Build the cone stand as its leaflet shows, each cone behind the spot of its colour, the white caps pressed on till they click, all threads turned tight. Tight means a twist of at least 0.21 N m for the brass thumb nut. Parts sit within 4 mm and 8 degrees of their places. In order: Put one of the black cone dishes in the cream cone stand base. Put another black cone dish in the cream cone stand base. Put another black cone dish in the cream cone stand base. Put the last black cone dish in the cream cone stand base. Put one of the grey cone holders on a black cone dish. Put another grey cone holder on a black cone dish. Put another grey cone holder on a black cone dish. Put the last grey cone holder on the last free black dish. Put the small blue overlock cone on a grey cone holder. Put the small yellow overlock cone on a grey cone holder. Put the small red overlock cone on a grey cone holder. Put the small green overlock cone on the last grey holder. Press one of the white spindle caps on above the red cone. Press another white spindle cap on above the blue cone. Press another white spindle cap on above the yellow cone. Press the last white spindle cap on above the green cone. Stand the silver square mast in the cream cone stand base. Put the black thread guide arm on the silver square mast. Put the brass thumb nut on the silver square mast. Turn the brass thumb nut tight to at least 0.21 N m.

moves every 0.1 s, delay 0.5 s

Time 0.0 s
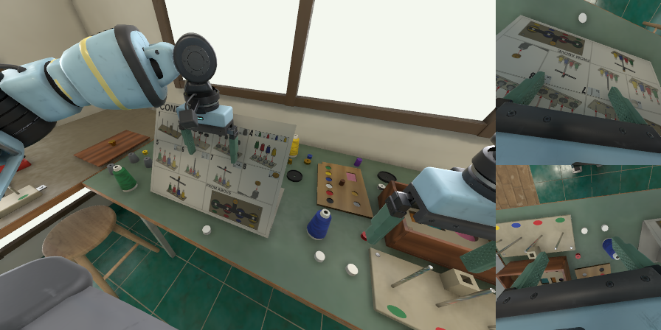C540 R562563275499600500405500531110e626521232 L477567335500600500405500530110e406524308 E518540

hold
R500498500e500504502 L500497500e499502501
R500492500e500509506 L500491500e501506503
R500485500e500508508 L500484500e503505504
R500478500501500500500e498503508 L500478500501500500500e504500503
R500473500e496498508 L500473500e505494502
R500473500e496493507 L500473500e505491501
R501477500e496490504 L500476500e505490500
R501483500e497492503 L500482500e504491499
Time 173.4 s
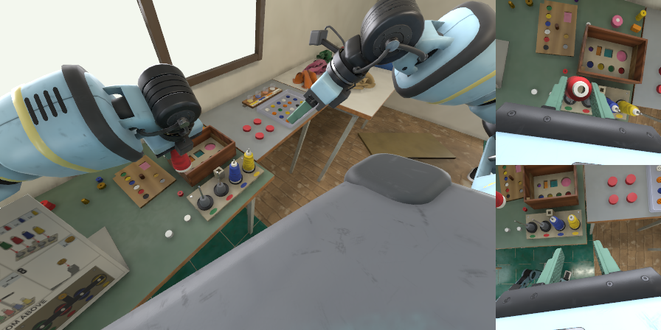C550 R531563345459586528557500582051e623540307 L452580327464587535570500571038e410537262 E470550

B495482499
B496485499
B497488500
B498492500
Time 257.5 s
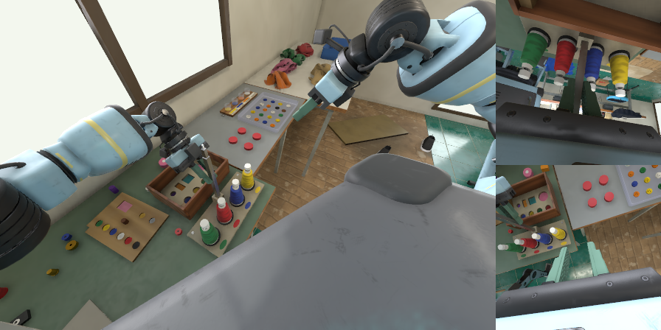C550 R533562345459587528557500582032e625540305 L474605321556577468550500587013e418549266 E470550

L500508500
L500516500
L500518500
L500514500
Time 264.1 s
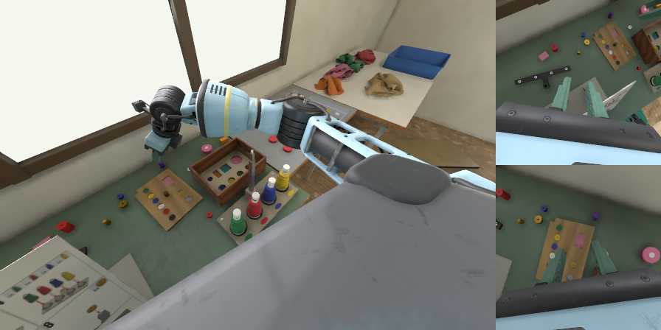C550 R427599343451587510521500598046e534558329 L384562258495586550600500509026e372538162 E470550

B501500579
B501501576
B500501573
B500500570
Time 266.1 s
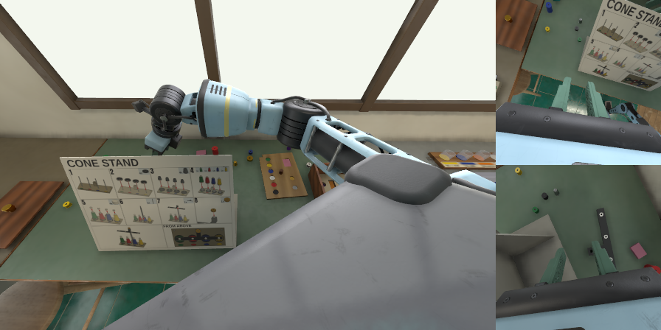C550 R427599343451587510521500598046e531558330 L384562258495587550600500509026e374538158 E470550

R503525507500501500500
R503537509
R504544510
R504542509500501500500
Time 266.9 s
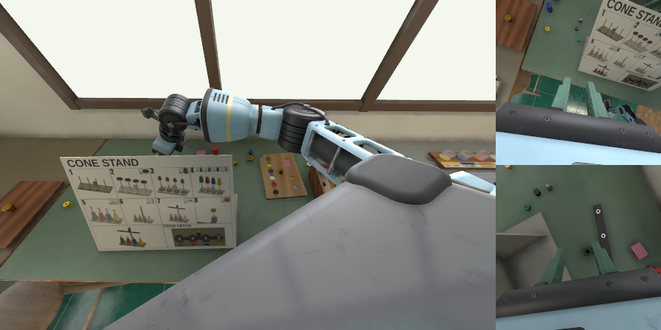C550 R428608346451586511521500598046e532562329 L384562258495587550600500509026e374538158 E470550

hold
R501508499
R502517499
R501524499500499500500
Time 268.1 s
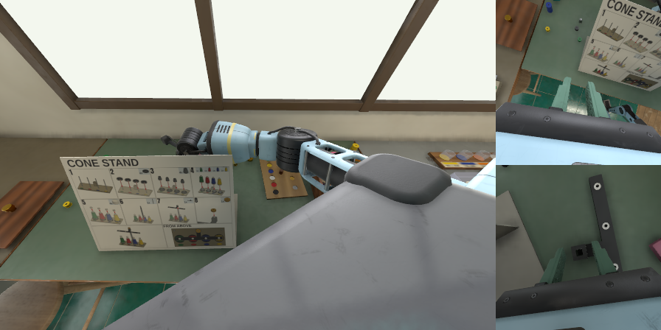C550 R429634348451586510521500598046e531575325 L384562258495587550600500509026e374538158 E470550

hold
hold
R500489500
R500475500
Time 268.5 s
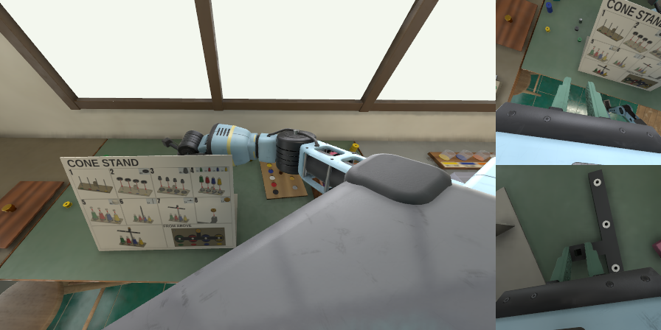C550 R429636349451586511521499598023e531576324 L384562259495587550600500509026e374538158 E470550

R500458500
R502449500500501500500
R507446502500503500500
R516450502499506500500
R531460504499510500500
R544471505500514500500
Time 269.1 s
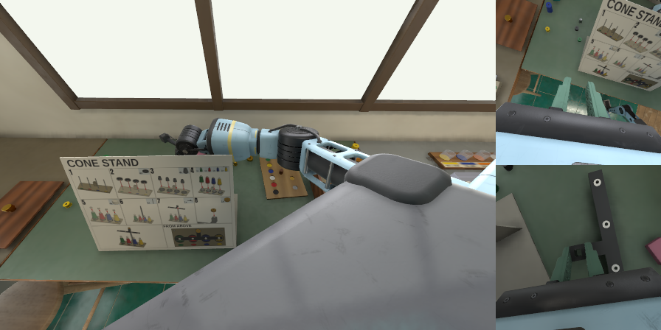C550 R429629348451586511521500598023e532573325 L384562258495587550600500509026e374538158 E470550

R551481506500517500500
R554487506500519499500e545492507
R555491506500520499500e545492504
R556491507500519500500
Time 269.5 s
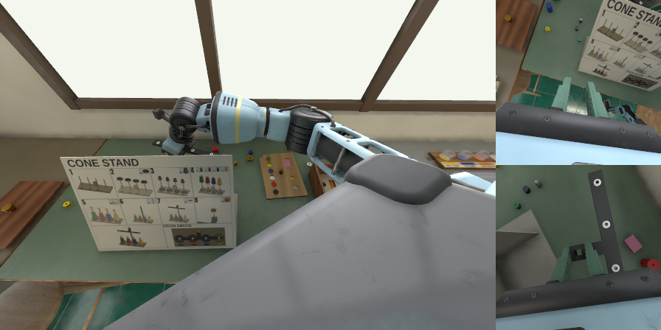C550 R435606349452586514528500596023e537564330 L384562258495586550600500509026e374538158 E470550

R556490507500519500500
R557492506500519499500
R556492505500519499500
R556491506500519500500
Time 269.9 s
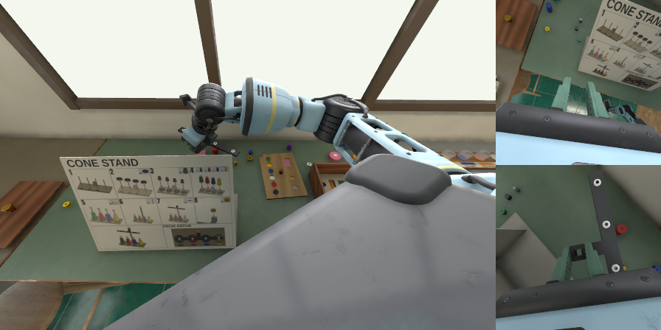C550 R457598351457586526552500585023e556559334 L384562258495587550600500509026e374537158 E470550

R557491506500519500500e541490488
R557491505499520499500e539488487
R557491505499520499500e538489485
R557491505500519500500e537490482
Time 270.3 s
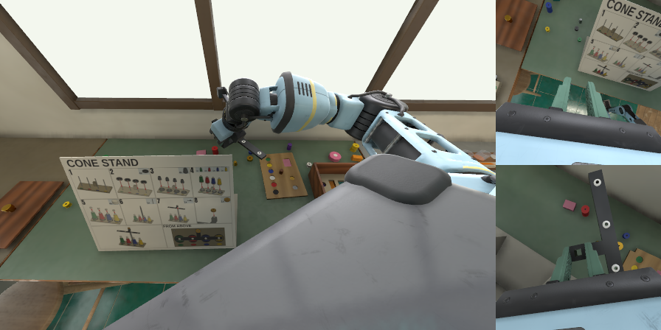C550 R481594354466586537574500567023e575557334 L384562258495586550600500509026e374538158 E470550

R557490505500519500500
R557490505500519499500
R556490504500519499500
R556490504500519500500
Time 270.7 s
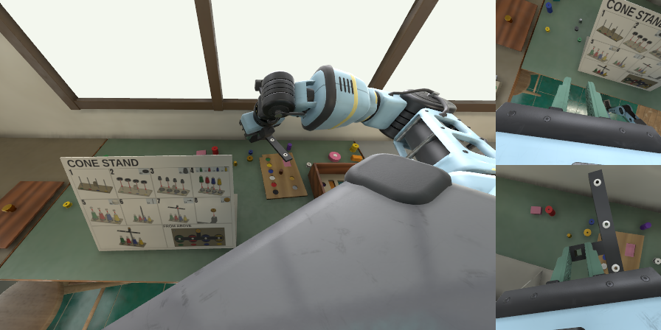C550 R506590357478587545590500543023e593553329 L384562259495586550600500509026e374538158 E470550

R556490504500519500500
R556490503500519499500
R556490503500519499500
R556490504500519500500
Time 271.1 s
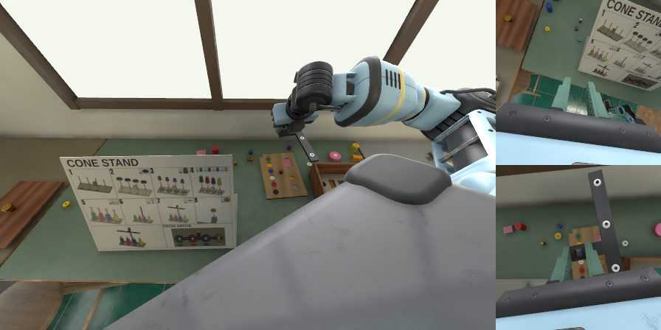C550 R531586359492587549599500516023e609549320 L384562258495586550600500509026e374538158 E470550

R557490503500519500500
R556490503500519499500
R556490503500519499500
R556490503500519500500
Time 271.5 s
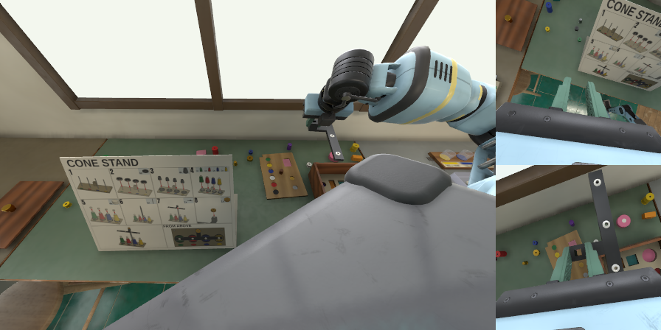C550 R555581361506587550599500487023e623544308 L384562258495586550600500509026e374538158 E470550

R556490502500519500500e511497478
R555489502500519500500
R555489502500519500500
R555490502500519499500
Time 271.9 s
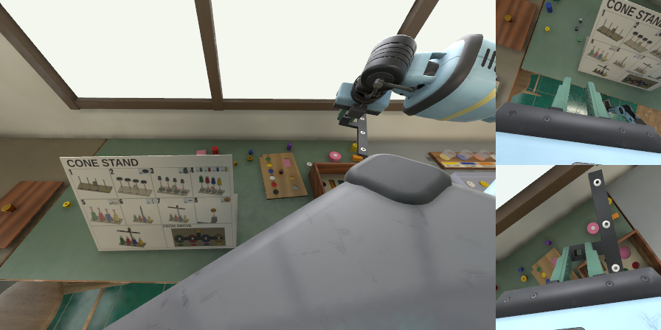C550 R580577363520587546591500459023e632540296 L384562258495586550600500509026e374538158 E470550

R554490502500518499500
R551490501500517499500
R541492501500514500500
R528494501500510500500e500503501
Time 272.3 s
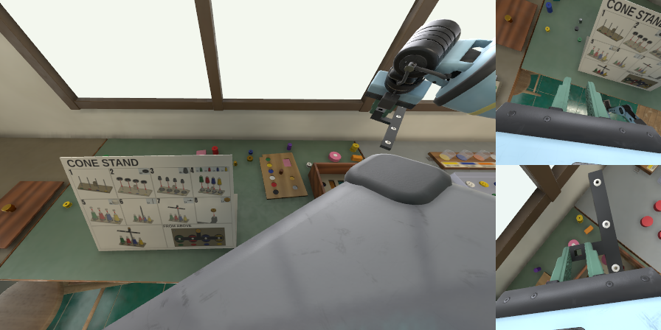C550 R604573364532587538576501435023e637538286 L384562258495586550600500509026e374538158 E470550

R514497500500505499500
hold
hold
hold
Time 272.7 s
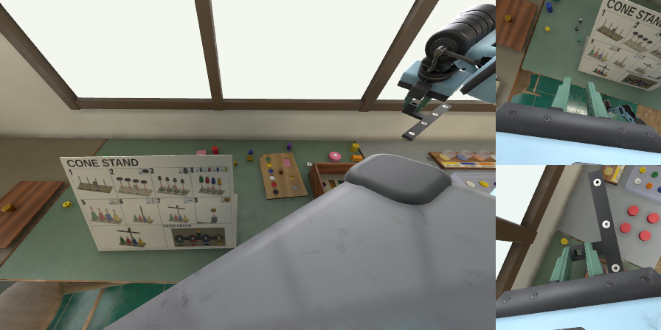C550 R628569365541587528556500417023e638536281 L384562258495587550600500509026e374538158 E470550

hold
B501501499
B502504497
B503508495
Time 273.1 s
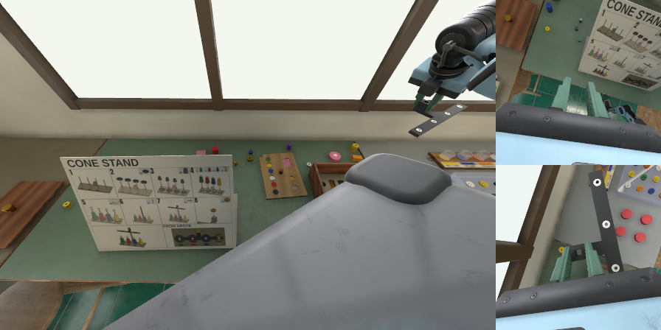C550 R633568365543587525550500414023e638536281 L384563259495587550600500509026e374538158 E470550

R499499500 B504511492
B505513490
B506516489
B507519487
B509522485
B510524483
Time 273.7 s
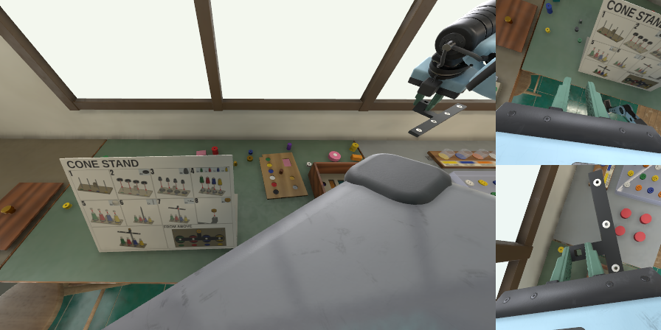C550 R633568365543587525550500414023e638536281 L384562258495587550600500509026e373538158 E470550

B510526481
B511528479
B512531478
B513533477
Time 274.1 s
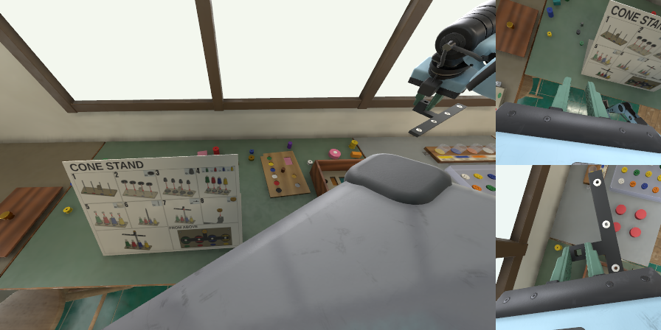C550 R633568365543587525551500414023e638536281 L384562258495587550600500509026e373538158 E470550

B514534476
B515535475
B515536474
B515537474
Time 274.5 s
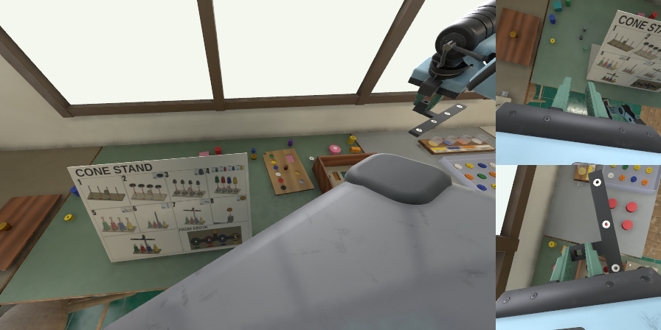C550 R633568365543587525550500414023e638536281 L384562259495587550600500509026e374538158 E470550

B515538473
B516539472
B516539472
B516539473
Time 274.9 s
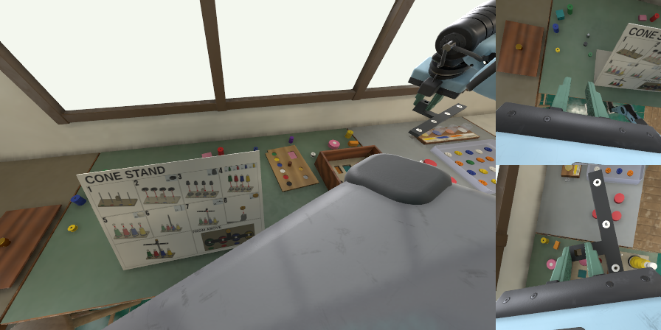C550 R633568365543587525550500414023e638536281 L384563259495587550600500509026e374538158 E470550

B516538473
R500500500 B516538473
B516538473
B515537473
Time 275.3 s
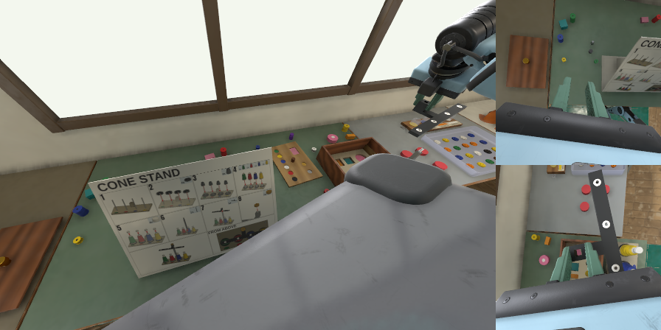C550 R633568365543587525550500414023e638536281 L384562259495587550600500509026e374538159 E470550

B514535474
B514534476
B513533477
B512531478
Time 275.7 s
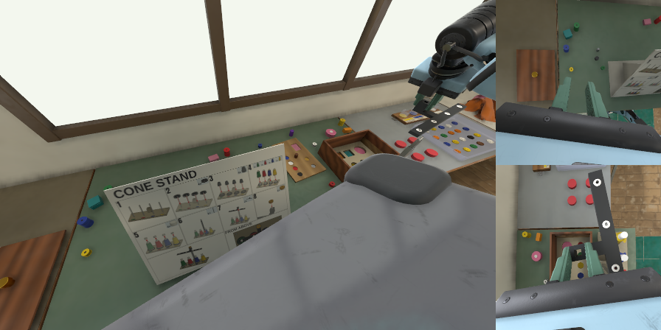C550 R633568365543587525550500414023e638537281 L384562259495587550600500509026e374538158 E470550

B512529479
B511527481
B510525483
B509522484
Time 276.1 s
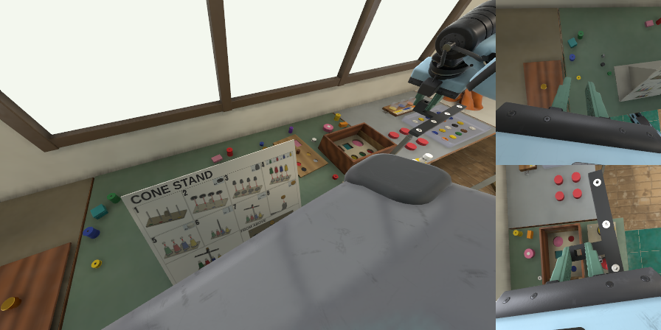C550 R633568365543587525550500414023e638537281 L384562259495587550600500509026e374538159 E470550

B508519486
B507517488
B505514490
B504511492
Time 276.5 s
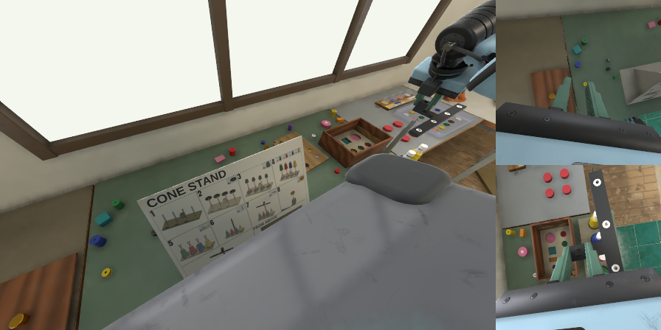C550 R633568365543587525550500414023e638536281 L384563259495587550600500509026e374538158 E470550

B503508494
B502505496
hold
hold
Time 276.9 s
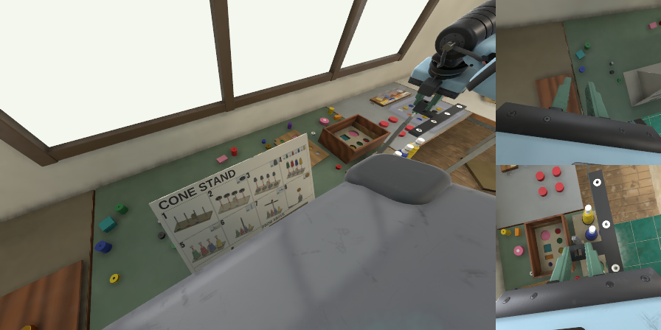C550 R633568365543587525550500414023e638536281 L384563259495587550600500509026e374538158 E470550

hold
R505503507500499500500
R510505516
R514507522500498500500
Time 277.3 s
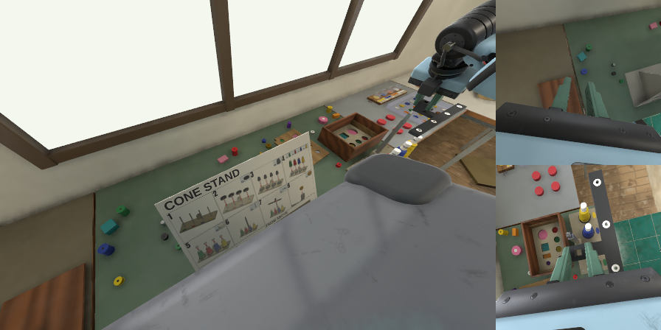C550 R633568365543587525550500414023e638536281 L384563259495587550600500509026e374538158 E470550

R515509523500498500500
R511511516
R505512508
R502510502
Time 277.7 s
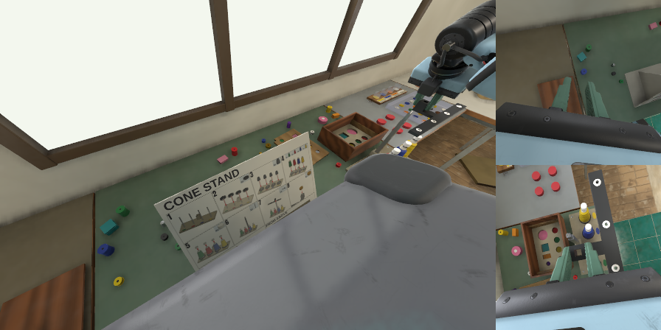C550 R634568367543587525551500414023e638537282 L384562259495586550600500509026e374538158 E470550

R500508500500499500500
R500507500
R500506500
R500506500
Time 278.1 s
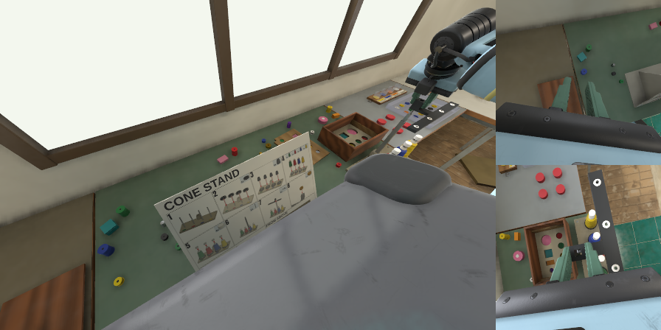C550 R639572375542587526553500415023e636537287 L384562258495587550600500509026e374538158 E470550

R500505499
R500503499
hold
hold
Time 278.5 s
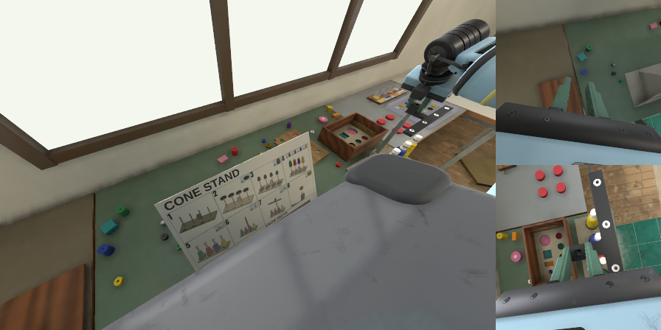C550 R640576376542587526553500415023e636537287 L384562259495587550600500509026e374538158 E470550

hold
R500506501
R500511501
R500511500
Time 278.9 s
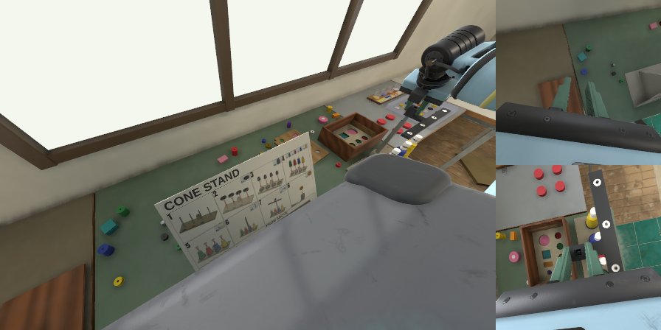C550 R640578376542587526553500415023e636537286 L384562259495587550600500509026e374538158 E470550

R500509499
R500507500
R500505500
hold
hold
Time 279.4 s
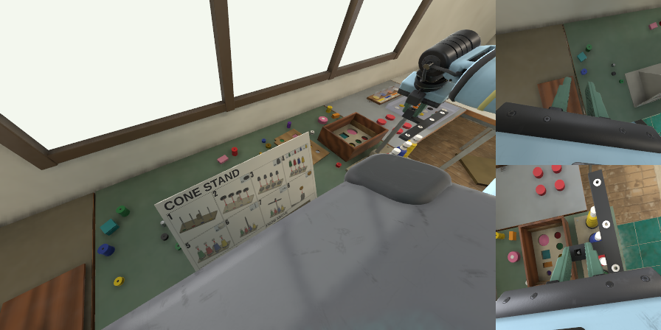C550 R640581376542587526553500415023e636537286 L384563259495587550600500509026e374538158 E470550

R500502500
hold
hold
hold
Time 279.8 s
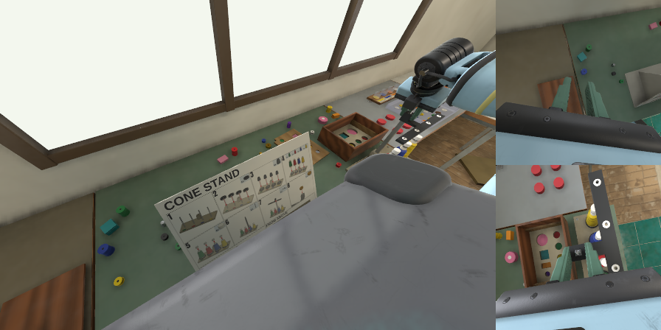C550 R640584376542587526553500415023e636537286 L384562259495587550600500509026e374538158 E470550

R500502500500500500512
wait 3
R500497500
R499488500
R497477500500498500513
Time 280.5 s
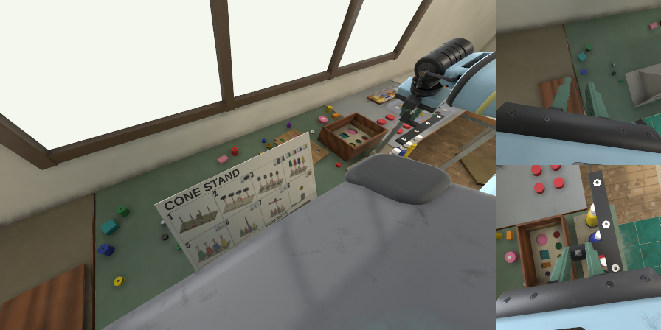C550 R640584376542587526553500415031e637537286 L384563259495587550600500509026e374538158 E470550

R487470499499494501500
R476470498498490502500e499503503
R467481498497486502500
R462494498496483503500
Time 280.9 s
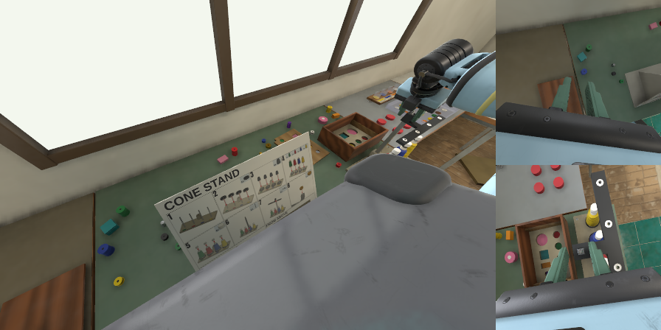C550 R640584376542587526553500415035e637537286 L384562259495587550600500509026e374538158 E470550

R461502497496482503500
R460506497496482503500
R460508496496483503500
R460508496496483503500
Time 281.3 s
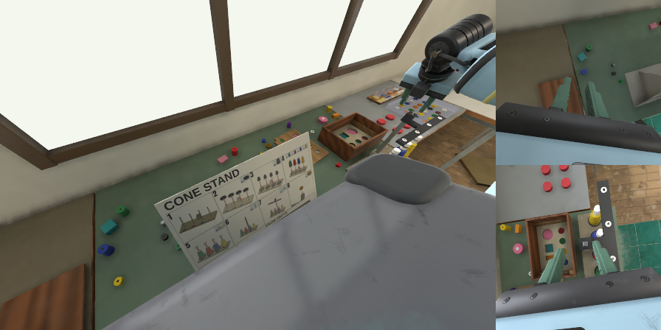C550 R634572375538588529560500420048e636537286 L384562259495587550600500509026e374538158 E470550

R460508496496482503500
R460507497496482502500
R464507497496484502500
R468506497496486502500
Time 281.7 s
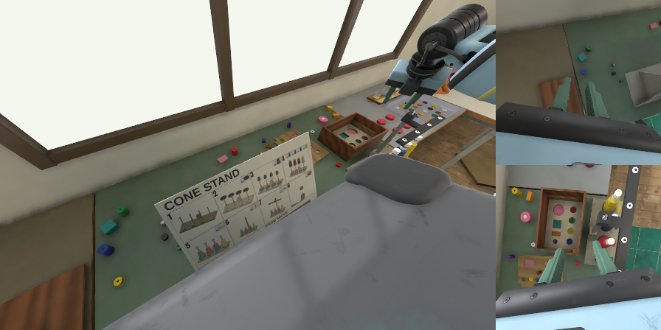C550 R617572374527591533579499439048e636538287 L384562259495587550600500509026e374538158 E470550

R473505497497488501500
R476505497497489501500
R472505496496487501500
R465506496496484501500
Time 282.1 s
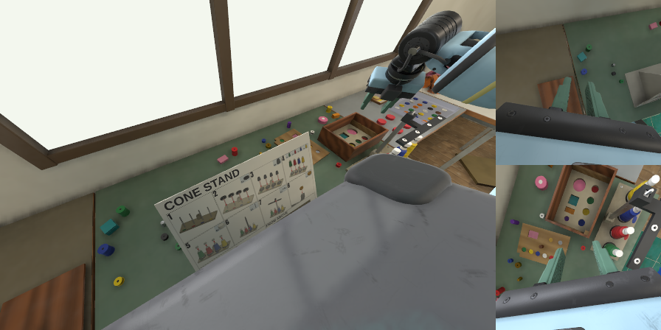C550 R599575372515593533593499462048e634538291 L384562259495587550600500509026e374538158 E470550

R462507496496483500500
R461508495495483500500
R461507495495483500500
R464507496496483500500
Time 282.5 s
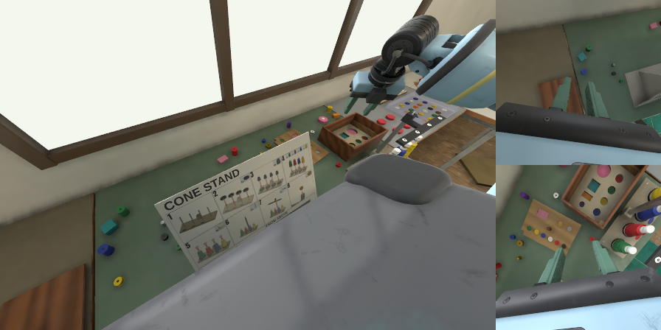C550 R587577370507595530598499481048e632539295 L384562258495587550600500509026e374538158 E470550

R471506496497486500500e487502516
R476504497497489500500
R475503497497489499500
R471506496496487499500
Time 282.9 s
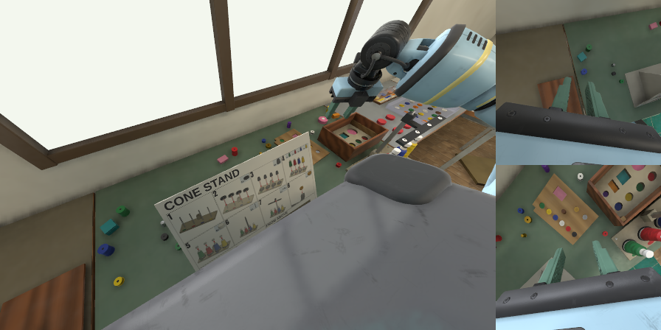C550 R571580368500597524600499506048e627542303 L384562258495587550600500509026e374538158 E470550

R466507496496484499500
R463507495496483498500
R462507495496482498500
R462507495496482498500
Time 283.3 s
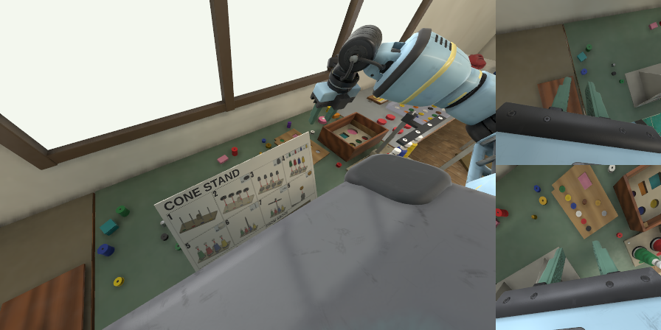C550 R557582366496598519596499527048e621543310 L384562258495587550600500509026e374537158 E470550

R463507495496483497500
R462507495497482497500
R462509495497482497500
R463514495497483497500
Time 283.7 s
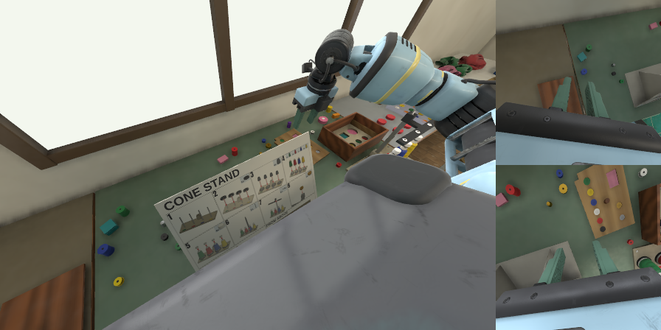C550 R543585364495599512587499549048e612546318 L384562258495587550600500509026e374537158 E470550

R468525496497485498500
R475535497497488498500
R486534498499493499500
R494525499500497500500
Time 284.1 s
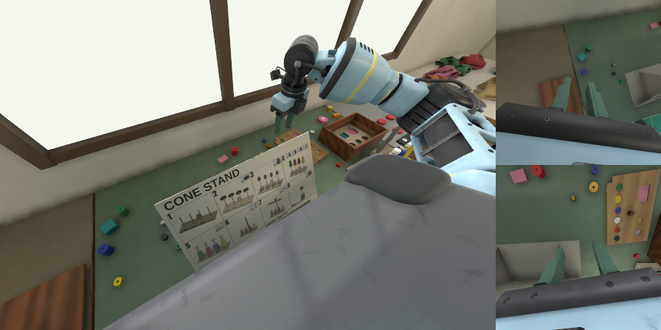C550 R526588362496600505571499571048e598549327 L384562258495587550600500509026e374537158 E470550

R499513500
hold
hold
R500500500
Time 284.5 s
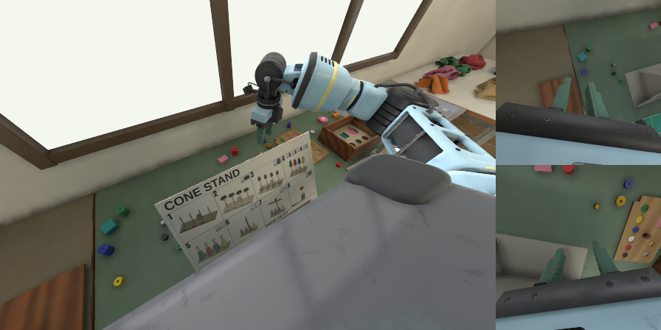C550 R513599360500600500553500585048e585554332 L384562258495587550600500509026e374537158 E470550

B500496500
B501490500
B501483500
B501476500
R502501501 B501471500
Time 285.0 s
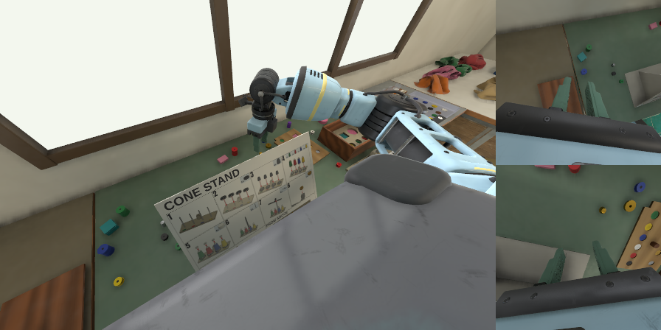C550 R511605360500600500551500586048e583557332 L384562258495586550600500509026e374537158 E470550

B502469501
B502468501
B501468500
B501470500
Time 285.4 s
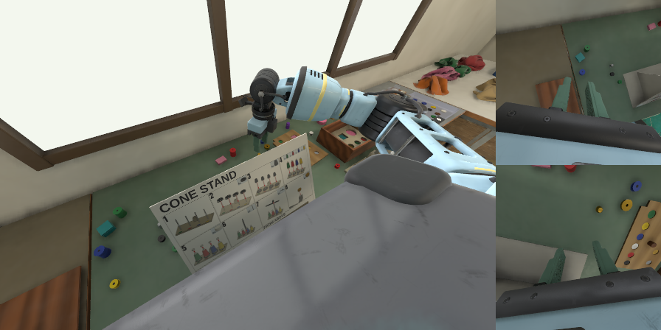C550 R511605360500600500551500586048e584557332 L384562259495586550600500509026e374538159 E470550

B501474500
B501479501
B501485500
B501493500
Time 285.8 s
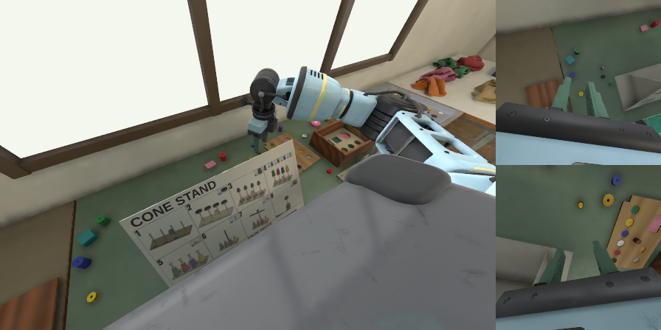C550 R511606360500600500551500586048e584557332 L384562258495586550600500509026e374538158 E470550

hold
hold
hold
hold
